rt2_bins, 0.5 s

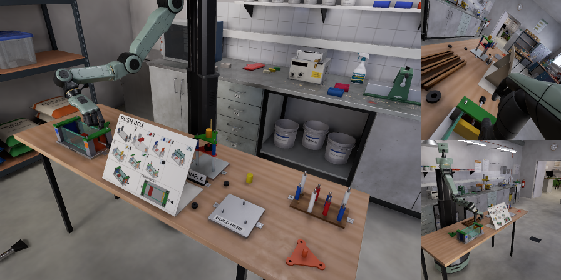R 615 250 147, -3 3 -100, -44 90 5, 30, tips 22 23 135, 21 92 139, 8 52 90, -13 48 80. Base. Camera 735 1510 734, -46 -74 -49, -86 52 2

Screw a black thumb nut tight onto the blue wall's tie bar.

0 128 128 128 128 128 128 76 126 107 132 128 146 130 128 128 128 128 128 128 128 128 128
